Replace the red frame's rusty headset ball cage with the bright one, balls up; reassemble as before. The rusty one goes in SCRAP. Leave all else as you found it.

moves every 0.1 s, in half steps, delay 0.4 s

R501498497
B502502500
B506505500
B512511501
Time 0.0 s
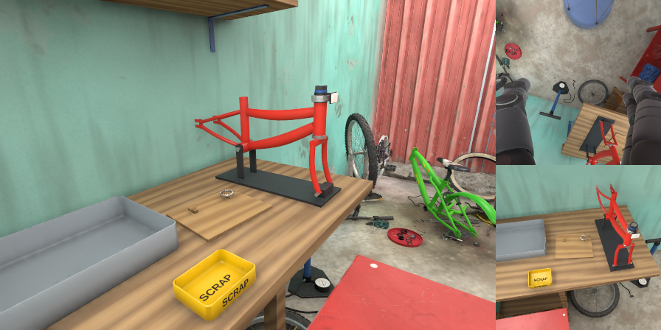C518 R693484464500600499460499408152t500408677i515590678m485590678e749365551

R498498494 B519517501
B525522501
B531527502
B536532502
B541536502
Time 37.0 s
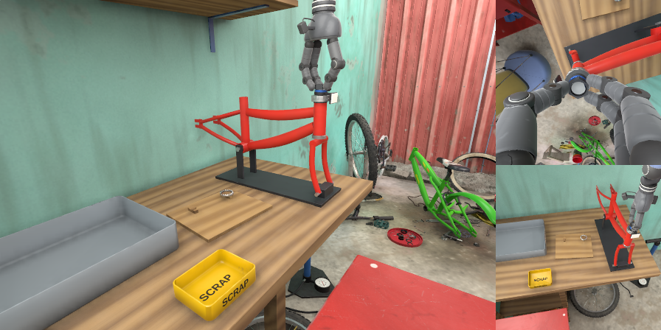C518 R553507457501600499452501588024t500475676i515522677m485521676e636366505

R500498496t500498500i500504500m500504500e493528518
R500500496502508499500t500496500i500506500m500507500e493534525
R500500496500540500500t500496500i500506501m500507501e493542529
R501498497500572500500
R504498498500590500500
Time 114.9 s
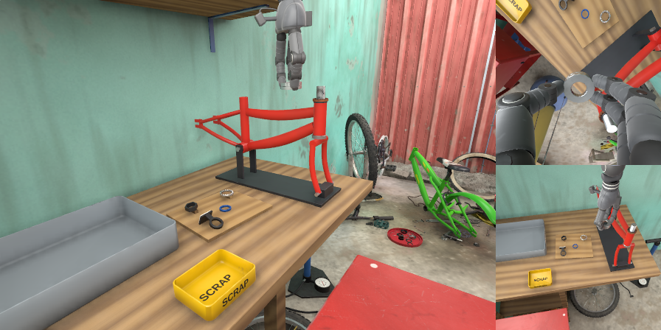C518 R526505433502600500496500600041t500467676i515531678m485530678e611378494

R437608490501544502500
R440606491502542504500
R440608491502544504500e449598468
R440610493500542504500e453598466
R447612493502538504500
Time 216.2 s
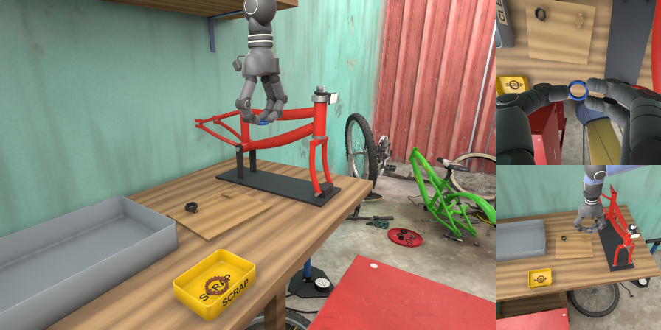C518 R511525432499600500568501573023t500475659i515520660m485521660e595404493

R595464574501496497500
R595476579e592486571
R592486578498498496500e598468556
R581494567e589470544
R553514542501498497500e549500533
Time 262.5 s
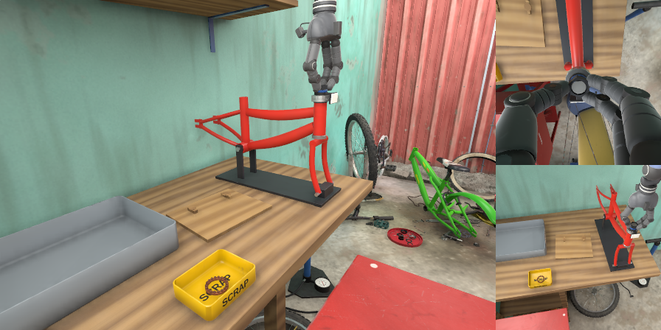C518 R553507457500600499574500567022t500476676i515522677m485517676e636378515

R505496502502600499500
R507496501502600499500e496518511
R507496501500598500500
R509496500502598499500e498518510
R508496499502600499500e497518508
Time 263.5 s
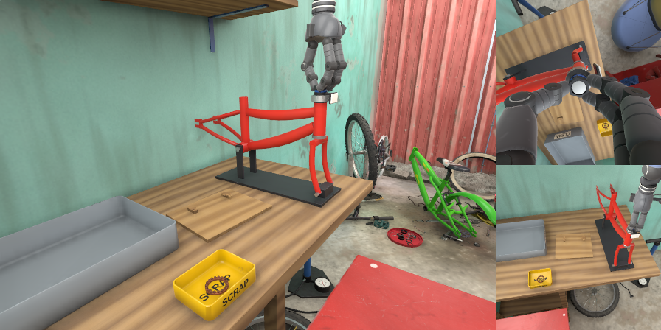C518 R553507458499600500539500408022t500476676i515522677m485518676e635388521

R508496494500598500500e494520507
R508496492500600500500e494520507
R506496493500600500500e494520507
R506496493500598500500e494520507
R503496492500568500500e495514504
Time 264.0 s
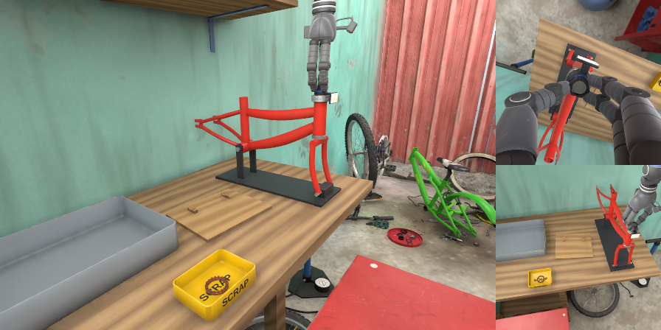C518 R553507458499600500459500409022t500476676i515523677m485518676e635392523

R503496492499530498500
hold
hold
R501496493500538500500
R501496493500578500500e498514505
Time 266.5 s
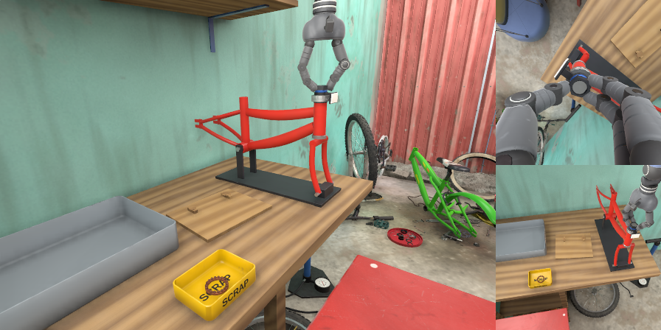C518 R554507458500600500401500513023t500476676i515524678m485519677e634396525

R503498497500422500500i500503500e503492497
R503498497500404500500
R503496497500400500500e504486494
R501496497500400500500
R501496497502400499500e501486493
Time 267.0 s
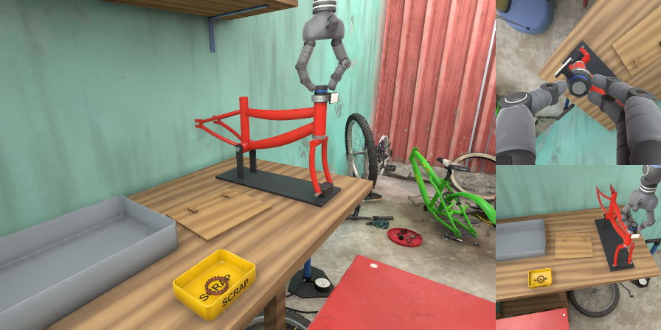C518 R554507458500600500400500492038t500469676i515530678m485528677e634392523

R501498497502404499500
R501498497500404500500e503486492
R501498497500408500500e503500501
R501496497500406500500
R501498497500404500500
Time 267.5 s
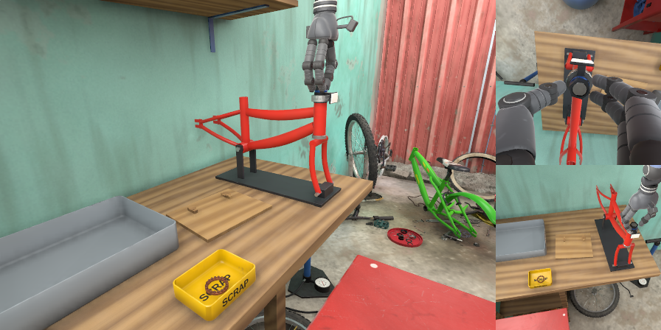C518 R554507458500600500446500416040t500468676i515531678m485531678e635388521

R501496497500402500500e502490495
R503496497500402500500
R503496497502400499500e500486491
R503498497502400499500
R500498496500400500500e502482488
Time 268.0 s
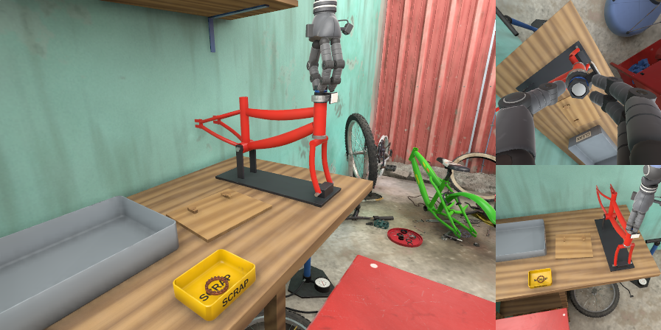C518 R554507458499600500530500405040t500468676i515531678m485531678e636386520

R501498497499402498500
R501496497500402500500
R501496497500400500500e502484488
R501496497500400500500
R503498497500402500500e501482487
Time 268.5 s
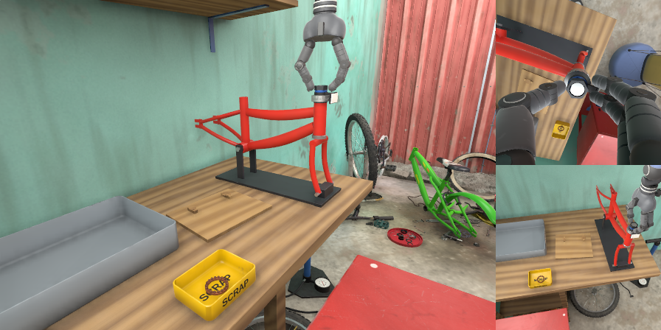C518 R554507458500600500594500465040t500468676i515531678m485531678e636381517

R503498497500400500500
R501496497500402500500
R501498497500402500500e500482485
R501498497500400500500
R503496497500400500500
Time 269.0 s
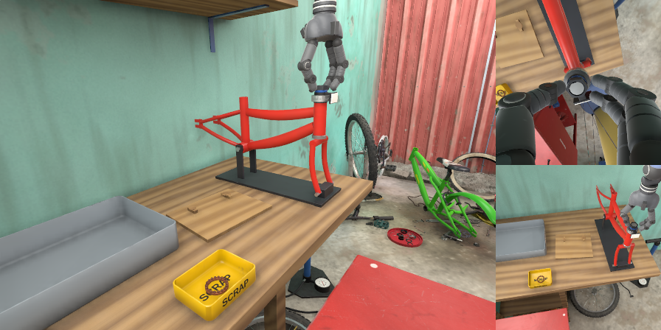C518 R554507458500600499585500553041t500468676i515531678m485531678e636376513

R503496497500402500500e499482483
R501496497502402499500t500506500i500494500m500494500
R500496496502400499500t500502500i500499500m500499500
R500498496500408500500t500507499i500494499m500494499
R501498497500444500500t500504500i500495500m500495500
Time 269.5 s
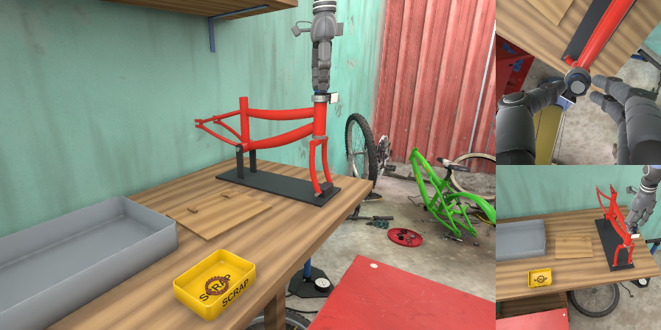C518 R554507458500600499518500598041t500468676i515531678m485531678e637370509

R502498499500480500500i500496500m500496500e498512512
Rt500498501i500500501m500496501e498524520
R501498497500508500500i500501500m500496500e497534528
R503498497500542500500t500507498i500494499m500496499e495542533
R503498497500578500500t500516494i500488496m500490496
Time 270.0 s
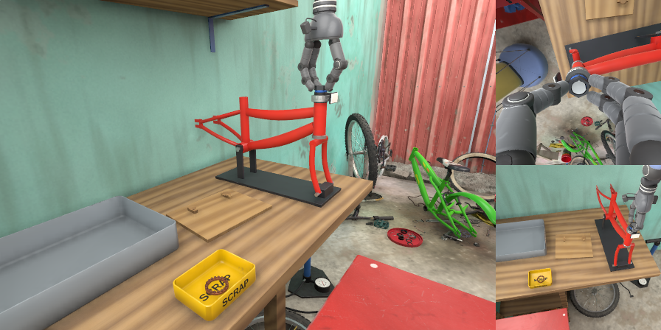C518 R554507457500600500442500582029t500474676i515525678m485525678e636365504

R501498497500596500500t500522492i500483495m500487495
R498496496501600502500t500521492i500485495
R499496498501600502500t500521492i500484495e498524516
R500496500500598500500
R500496500500598500500e497522514
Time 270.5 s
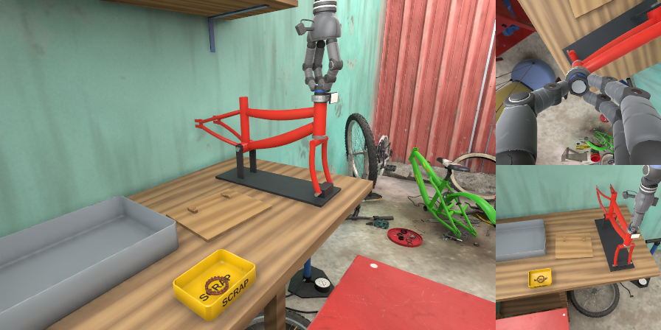C518 R554507458500600500468500595023t500475676i515523678m485519677e636373511

R500496500500598500500
R501496502501598502500
R501496502503598501500e498520512
R502496504502598499500
R503496503500598500500e498518512
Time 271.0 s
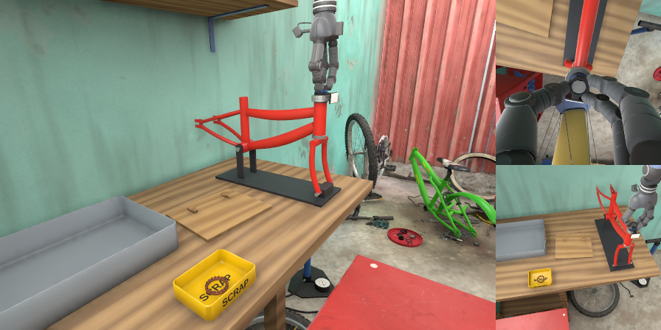C518 R554507457500600499562500578021t500476676i515522678m485516676e636379516

R503498503500598500500
R506496504502598499500
R506496504502598499500e498520510
R507498501503598501500
R507496501503598501500e500516511
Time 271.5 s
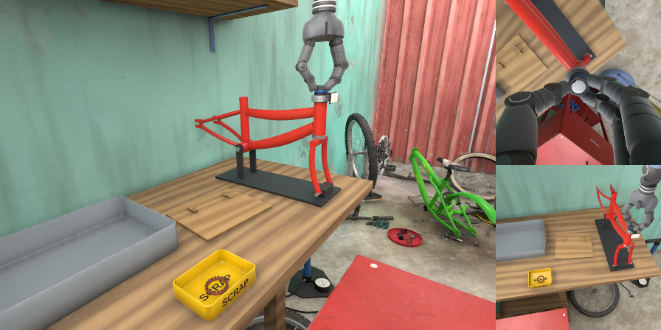C518 R553507457500600499600500501021t500476676i515522678m485516676e636384519

R510496502500598500500
R509496500500596500500e498518510
R511498500500598500500m500490497e496516506
R510496498502598499500e496516506
R510496498499598498500e498520510
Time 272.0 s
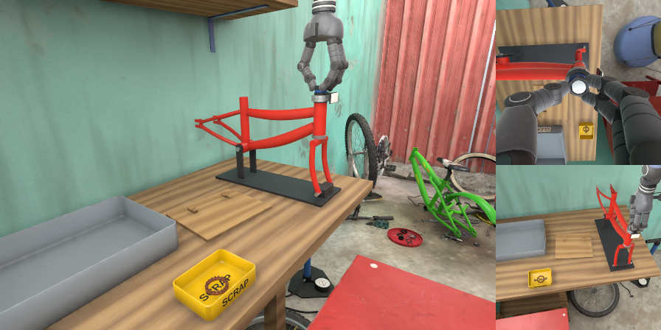C518 R553507457499600500563500423021t500476676i515522678m485516676e635389521

R510498498499586498500e497518508
R511496495502550499500e495512504
R510496493502516499500e496506500
hold
hold
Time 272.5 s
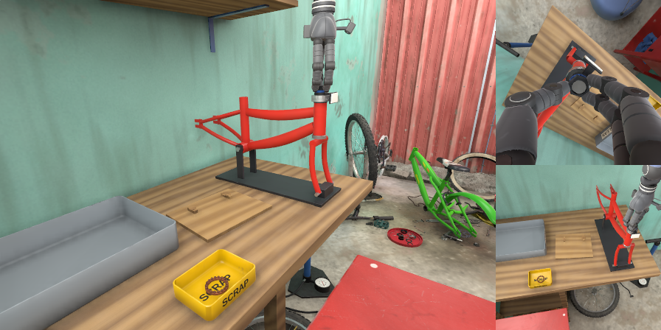C518 R553507458499600499480499402021t500476676i515522678m485517677e635393524

R510498493501518497500e500480489
R510498493501538497500e501474487
R510496493502546499500e499488494
R508496494500546500500e496508502
R508498494500546500500e495512504
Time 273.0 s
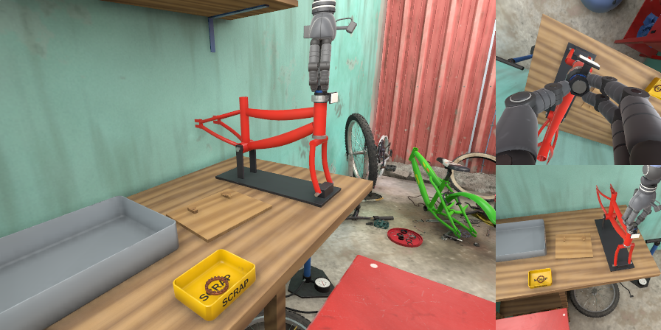C518 R553507458499600500465499406021t500477676i515523678m485517677e635393524

R508496492499546498500e495512504
R508496492499546498500e494512502
R507498491502548499500e494512502
R507496491502546499500e497498497
R505496491499546498500e499478487
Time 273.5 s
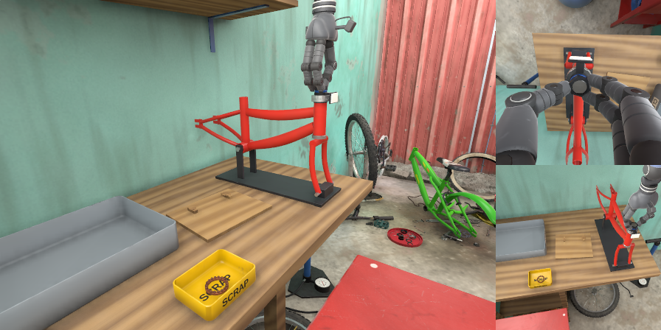C518 R553507458499600500430499429021t500477676i515523678m485517677e635391523

R505496491499546498500e500482489
R505496491500546500500e499498498
R503496492500546500500
R503496492500546500500
R503496492500546500500
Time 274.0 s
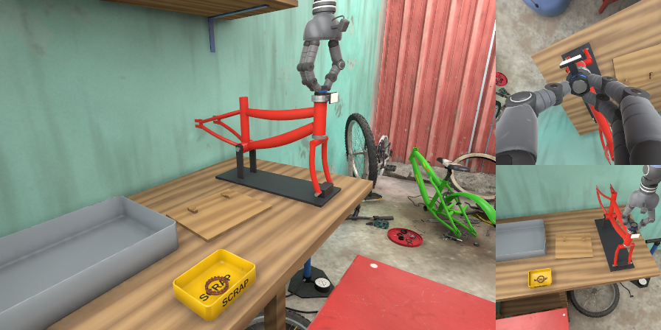C518 R553507458500600500406500465021t500477676i515523678m485517677e635390522

R503496492499548498500e494510502
R500496491499548498500
R500496491500544500500
R501496493500526500500
hold
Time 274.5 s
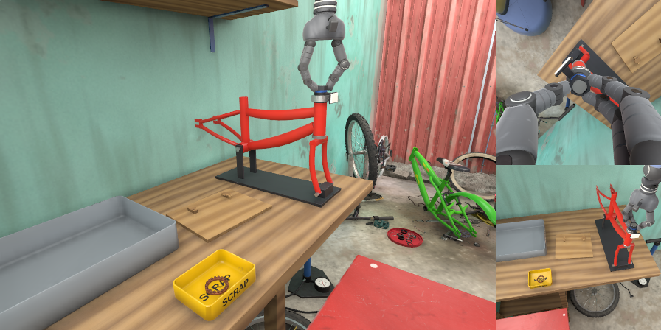C518 R554507458499600500400499503021t500477676i515523678m485517677e635391523

hold
R499496494500506500500
R499496494500512500500
R499496494500514500500
R499496494500514500500
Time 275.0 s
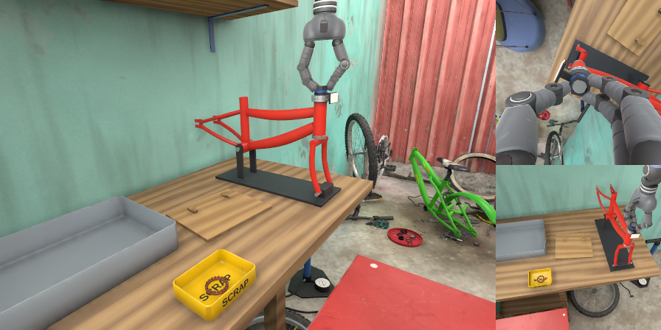C518 R554507458500600500405500532021t500477676i515523678m485517677e634392523

R499496494500512500500e499500498
R499496494499510498500
hold
R499496494500502500500
hold
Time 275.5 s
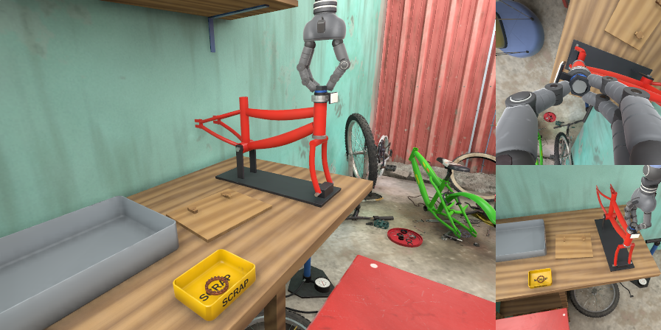C518 R554507458500600501409500541021t500477676i515523678m485517677e634393523

hold
R501498497
hold
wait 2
R501498497500500500500
hold
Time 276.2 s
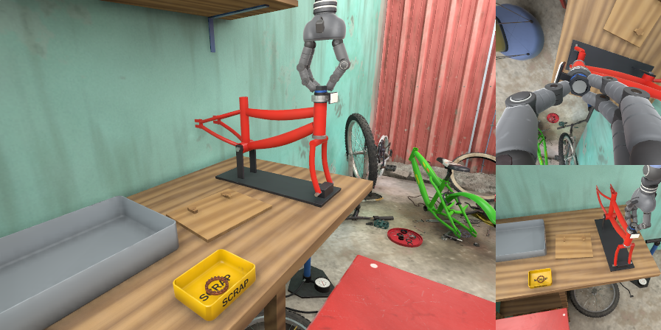C518 R554507458500600500410500544021t500477676i515523678m485517677e634392523

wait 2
Rt500514495i500488496m500492497
Rt500504499i500496499m500498499
Rt500499500i500501500m500501500
Rt500498500i500502500m500502500
Rt500497500i500503500m500503500
Rt500496500i500504500m500506500
Rt500490500i500509500m500514501
Rt500492500i500507500
Rt500495500
hold
R503490497t500496500i500504500m500506500
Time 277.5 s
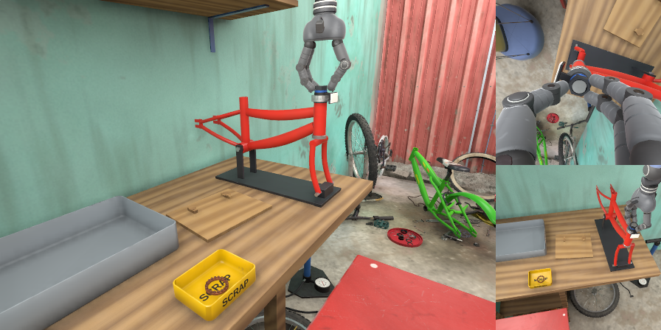C518 R554508458500600500410500544031t500472676i515528678m485522677e635392523

R501466493t500493500i500507500m500508500
R503444488500496500500t500496500i500504500m500505500e512468488
R512442482500474500500t500490500i500510500m500510500e522438475
R521450478500450500500t500488500i500512500m500512500e524438474
R526460476500432500500t500489500e521458484
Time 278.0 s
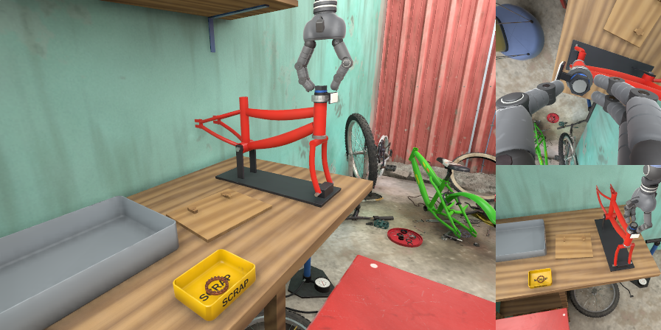C518 R554506458500600500410500544049t500464676i515535678m485535678e635392523

R529468477499422498500e518474492
R531468476499418498500e518476492
R532468473500420500500e520474491
R531470471500424500500
R527472473501430497500
